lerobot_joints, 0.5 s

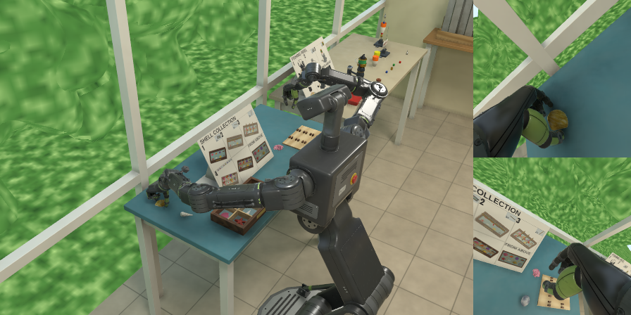R joints 146 81 -120 118 -97 83 -134, 422 -376 331, 0 0 -100, 98 -18 -1, 13, tips 14 27 125, 15 66 126, 6 44 74, -10 40 66, -22 39 60. L joints 74 29 -93 52 63 -41 37, 685 237 15, 0 0 -100, -100 1 0, 35, tips 15 -12 125, 15 -81 126, 6 -44 74, -10 -40 66, -22 -39 60. Torso joints 440. Base. Camera -590 1308 1398, 51 -64 -57, -78 -62 0
{"right_j1.pos": 145.8, "right_j2.pos": 80.6, "right_j3.pos": -120.0, "right_j4.pos": 118.3, "right_j5.pos": -97.2, "right_j6.pos": 82.6, "right_j7.pos": -133.8, "right_grip.pos": 14, "right_thumb_x.pos": 14.5, "right_thumb_y.pos": 26.9, "right_thumb_z.pos": 124.7, "right_index_x.pos": 15.4, "right_index_y.pos": 66.2, "right_index_z.pos": 125.9, "right_middle_x.pos": 6.2, "right_middle_y.pos": 43.7, "right_middle_z.pos": 74.3, "right_ring_x.pos": -9.8, "right_ring_y.pos": 40.4, "right_ring_z.pos": 65.7, "right_little_x.pos": -21.5, "right_little_y.pos": 39.3, "right_little_z.pos": 59.5, "left_j1.pos": 74.1, "left_j2.pos": 28.7, "left_j3.pos": -93.3, "left_j4.pos": 52.5, "left_j5.pos": 63.2, "left_j6.pos": -40.6, "left_j7.pos": 36.9, "left_grip.pos": 37, "left_thumb_x.pos": 14.8, "left_thumb_y.pos": -12.1, "left_thumb_z.pos": 124.6, "left_index_x.pos": 14.9, "left_index_y.pos": -80.9, "left_index_z.pos": 125.5, "left_middle_x.pos": 6.2, "left_middle_y.pos": -43.8, "left_middle_z.pos": 74.1, "left_ring_x.pos": -9.6, "left_ring_y.pos": -40.4, "left_ring_z.pos": 65.8, "left_little_x.pos": -21.5, "left_little_y.pos": -39.1, "left_little_z.pos": 59.6, "t1.pos": 440.4, "forward.pos": 0.0, "left.pos": 0.0, "turn_left.pos": 0.0}

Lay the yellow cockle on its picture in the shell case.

{"right_j1.pos": 145.8, "right_j2.pos": 80.5, "right_j3.pos": -120.1, "right_j4.pos": 118.2, "right_j5.pos": -97.2, "right_j6.pos": 82.5, "right_j7.pos": -133.8, "right_grip.pos": 13, "right_thumb_x.pos": 14.4, "right_thumb_y.pos": 27.1, "right_thumb_z.pos": 124.7, "right_index_x.pos": 15.3, "right_index_y.pos": 65.9, "right_index_z.pos": 125.9, "right_middle_x.pos": 6.1, "right_middle_y.pos": 43.8, "right_middle_z.pos": 74.4, "right_ring_x.pos": -9.8, "right_ring_y.pos": 40.4, "right_ring_z.pos": 65.9, "right_little_x.pos": -21.3, "right_little_y.pos": 39.3, "right_little_z.pos": 59.6, "left_j1.pos": 73.9, "left_j2.pos": 28.6, "left_j3.pos": -93.2, "left_j4.pos": 52.1, "left_j5.pos": 63.4, "left_j6.pos": -40.3, "left_j7.pos": 36.4, "left_grip.pos": 27, "left_thumb_x.pos": 14.8, "left_thumb_y.pos": -18.2, "left_thumb_z.pos": 124.6, "left_index_x.pos": 14.7, "left_index_y.pos": -74.9, "left_index_z.pos": 125.5, "left_middle_x.pos": 6.1, "left_middle_y.pos": -43.0, "left_middle_z.pos": 73.7, "left_ring_x.pos": -9.6, "left_ring_y.pos": -40.4, "left_ring_z.pos": 65.8, "left_little_x.pos": -21.4, "left_little_y.pos": -39.1, "left_little_z.pos": 59.7, "t1.pos": 440.4, "forward.pos": 0.0, "left.pos": 0.0, "turn_left.pos": 0.0}
